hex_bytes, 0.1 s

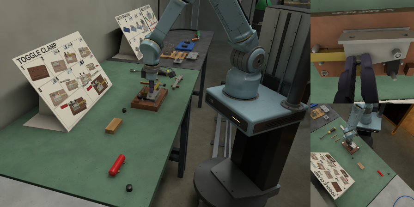R -14 459 949, -1 100 1, -13 0 -99, 9. Base. Camera 1363, 0 49 87, 100 -1 0

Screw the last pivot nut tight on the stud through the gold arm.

7F68018038057FFAB9FFF800800800
